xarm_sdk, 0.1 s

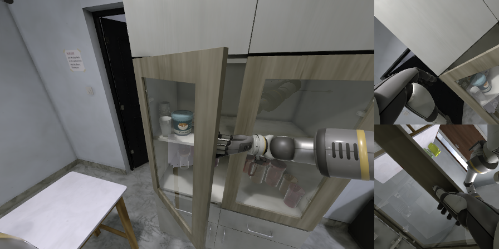R 524 34 1257, 56 83 4, -83 56 0, 0, tips 54 81 67, 19 68 88, 4 70 93, -11 65 88, -26 57 76. L 356 377 1609, 43 4 -90, -90 -3 -43, 81, tips 13 10 103, 18 -89 104, 3 -89 105, -11 -90 102, -24 -88 86. Camera 135 25 1482, 88 25 -41, 27 -96 0
right.set_servo_cartesian([524.5, 33.9, 1257.1, -4.6, 88.0, 51.6])
right.set_gripper_position(0)
right.move_thumb(54.4, 80.5, 66.9)
right.move_index(19.3, 67.6, 87.7)
right.move_middle(3.6, 70.1, 93.4)
right.move_ring(-11.3, 65.3, 88.5)
right.move_little(-26.4, 57.4, 76.2)
left.set_servo_cartesian([356.4, 376.7, 1608.7, -154.4, 1.2, -87.2])
left.set_gripper_position(850)
left.move_thumb(12.6, 10.3, 103.3)
left.move_index(17.8, -89.0, 104.3)
left.move_middle(3.4, -89.5, 105.3)
left.move_ring(-10.6, -90.1, 102.1)
left.move_little(-23.6, -87.9, 85.8)

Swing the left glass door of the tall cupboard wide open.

right.set_servo_cartesian([480.2, 61.3, 1258.1, -4.6, 88.0, 53.6])
right.move_thumb(53.6, 81.1, 66.6)
right.move_index(19.3, 67.1, 87.8)
right.move_middle(4.7, 71.1, 93.4)
right.move_ring(-11.4, 65.4, 88.5)
left.set_servo_cartesian([356.3, 377.0, 1608.9, -154.4, 1.1, -87.2])
